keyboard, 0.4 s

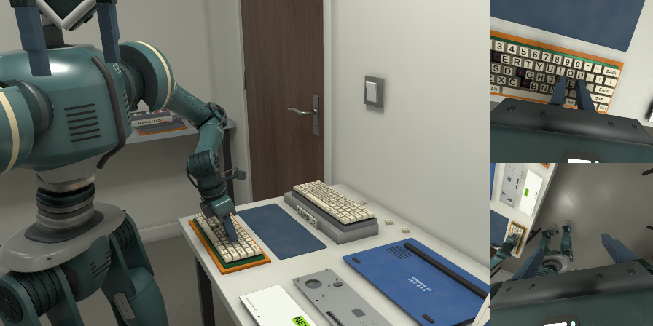R -205 48 573, 0 100 0, -41 0 -91, 110. L -69 554 1076, 26 96 10, 36 0 -93, 20. Base. Camera 599, -2 32 95, 100 6 0

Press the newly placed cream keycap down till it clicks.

L> a1 r3 k1 j2
